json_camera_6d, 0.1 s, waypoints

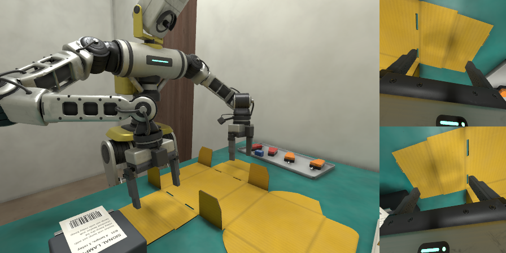R -80 161 489, 13 97 18, 71 -22 67, 110. L 199 111 760, 0 100 5, 72 -4 70, 110. Base. Camera 1129, 3 -98 -22
{"right": {"position": [-0.080, 0.161, 0.489], "rotation": [-0.696, -0.044, 0.717, 0.706, -0.221, 0.673], "gripper": 0.110}, "left": {"position": [0.199, 0.111, 0.760], "rotation": [-0.698, -0.041, 0.715, 0.716, -0.036, 0.697], "gripper": 0.110}, "base": [0.000, 0.000, 0.000]}

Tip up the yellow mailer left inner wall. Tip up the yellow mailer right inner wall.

{"right": {"position": [-0.108, 0.178, 0.461], "rotation": [-0.699, -0.003, 0.715, 0.705, -0.174, 0.688], "gripper": 0.110}, "left": {"position": [0.229, 0.116, 0.790], "rotation": [-0.696, -0.005, 0.718, 0.715, -0.087, 0.693], "gripper": 0.110}, "base": [0.000, 0.000, 0.000]}
